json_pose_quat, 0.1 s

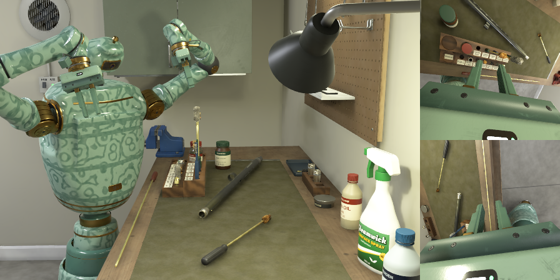R 426 -245 1222, 37 0 -93, -61 -76 -24, 24. L 325 246 1263, 38 0 -93, 68 -67 28, 31. Base. Camera 1545 -929 1397, -68 71 -20, 72 69 -1
{"right": {"position": [0.426, -0.245, 1.222], "rotation": [0.066, -0.921, 0.342, -0.176], "gripper": 0.024}, "left": {"position": [0.325, 0.246, 1.263], "rotation": [0.079, 0.897, 0.397, 0.176], "gripper": 0.031}, "base": [0.000, 0.000, 0.000]}

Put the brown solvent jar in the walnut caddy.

{"right": {"position": [0.427, -0.246, 1.222]}, "left": {"rotation": [0.078, 0.897, 0.398, 0.176]}, "base": [0.000, -0.001, 0.007]}
